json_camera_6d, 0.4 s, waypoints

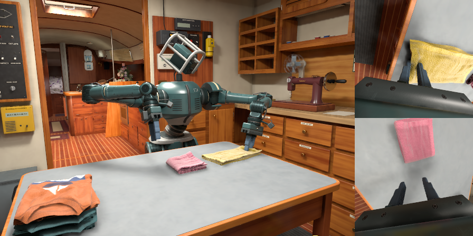R -91 82 1028, 16 97 -16, 40 -21 -89, 44. L 348 151 1200, -21 98 0, -78 -17 -60, 18. Base. Camera 1165, -2 -99 -16
{"right": {"position": [-0.091, 0.082, 1.028], "rotation": [0.900, -0.078, 0.428, 0.404, -0.213, -0.889], "gripper": 0.044}, "left": {"position": [0.348, 0.151, 1.200], "rotation": [0.582, 0.129, -0.803, -0.784, -0.171, -0.596], "gripper": 0.018}, "base": [0.000, 0.000, 0.000]}

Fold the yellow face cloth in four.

{"right": {"position": [-0.091, 0.082, 1.028], "rotation": [0.900, -0.078, 0.428, 0.405, -0.212, -0.889], "gripper": 0.044}, "left": {"position": [0.343, 0.152, 1.197], "rotation": [0.578, 0.134, -0.805, -0.774, -0.224, -0.593], "gripper": 0.007}, "base": [0.000, 0.000, 0.000]}
